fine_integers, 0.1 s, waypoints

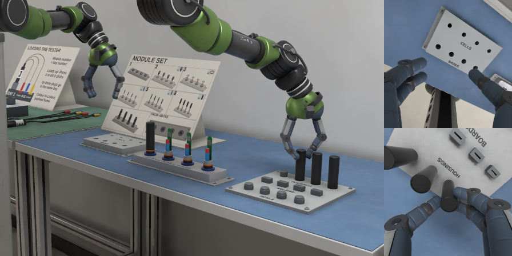R 594 -338 78, 0 0 -100, -71 70 0, 15, tips 0 -17 145, 12 16 147, -12 15 147. L 485 299 167, 1 1 -100, 43 -90 0, 60, tips 0 39 146, 12 -38 147, -12 -38 147. Base. Camera -533 -1002 388, 72 66 -20, 68 -73 2
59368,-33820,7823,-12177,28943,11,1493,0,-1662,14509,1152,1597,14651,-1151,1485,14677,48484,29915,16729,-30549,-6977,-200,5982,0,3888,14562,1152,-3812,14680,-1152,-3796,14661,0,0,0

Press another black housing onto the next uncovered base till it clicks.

59295,-33647,10110,-12176,28926,37,25,0,-672,14119,1151,702,14351,-1152,644,14430,48477,30014,16700,-30551,-6977,-198,6014,0,3866,14545,1151,-3848,14670,-1152,-3733,14693,-29,-25,-1
